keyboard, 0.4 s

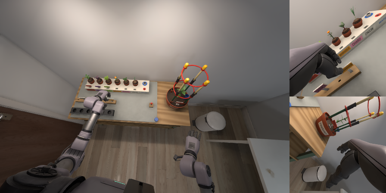R 333 753 -14, 55 83 11, 12 -21 97, 96, tips 15 -12 123, 26 105 124, 5 106 125, -16 106 122, -40 102 103. L -327 803 331, 2 100 7, -16 7 -98, 14, tips 15 -32 124, 22 -62 125, 5 -62 125, -11 -40 66, -27 -37 59. Base. Camera 924, 0 92 40, 100 0 0

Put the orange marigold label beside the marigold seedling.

L> f14 s2 x4 thumb 0 -4 0 index 0 3 0 middle 0 3 0
